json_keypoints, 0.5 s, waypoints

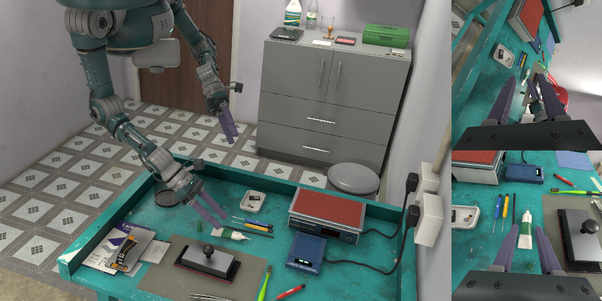R 425 -269 748, 77 -1 -63, -2 -100 0, 32. L 375 -49 883, 60 -55 -57, 36 -45 82, 42. Camera 718 -1079 1497, -28 80 -52, 93 35 4
{"right": {"points": [332.0, -267.3, 824.5, 425.2, -242.9, 748.3, 424.3, -295.3, 748.4]}, "left": {"points": [302.2, 17.8, 952.0, 385.8, -62.7, 908.5, 363.6, -34.5, 857.9]}}

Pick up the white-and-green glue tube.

{"right": {"points": [344.1, -268.6, 793.3, 437.3, -244.2, 717.1, 436.4, -296.7, 717.3]}, "left": {"points": [302.2, 17.7, 952.0, 385.8, -62.8, 908.5, 363.6, -34.6, 857.9]}}
